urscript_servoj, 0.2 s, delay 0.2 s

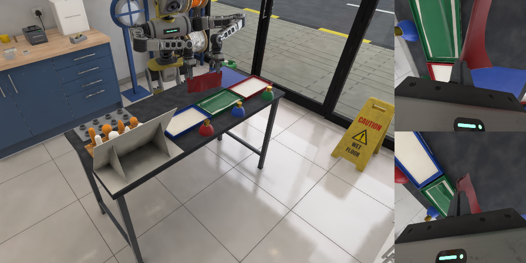R joints 97 14 -99 108 -100 82 6, 396 10 162, 24 0 -97, -97 1 -24, 4. L joints 104 59 -108 127 79 -75 -21, 398 211 162, 24 -1 -97, -97 1 -24, 4. Torso joints 422. Base. Camera 1785 -609 967, -69 33 -64, 43 90 0
servoj([1.6994, 0.2429, -1.7324, 1.8872, -1.7402, 1.4277, 0.1067]) # right
rq_move(247) # right
servoj([1.8148, 1.0221, -1.8911, 2.2131, 1.3769, -1.3076, -0.3625]) # left
rq_move(247) # left
set_torso([0.422])
set_base([0.000, 0.000, 0.0000])

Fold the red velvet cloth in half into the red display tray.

rq_move(241) # right
servoj([1.8152, 1.0217, -1.8917, 2.2136, 1.3761, -1.3095, -0.3611]) # left
rq_move(243) # left
